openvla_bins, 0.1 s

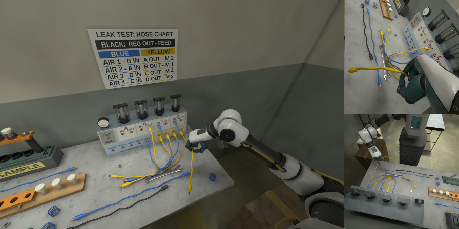R 105 175 582, -1 83 56, -95 -18 25, 0, tips 16 41 107, 19 51 108, 7 45 64, -10 42 57, -22 41 52. Base. Head -22 33. Camera 1500, 0 -83 -56

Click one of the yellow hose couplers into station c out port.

129 129 130 128 129 129 0 128 128 128 128 128 128 128 128 128 128 128 128 128 128 128 128 128 128 128 128
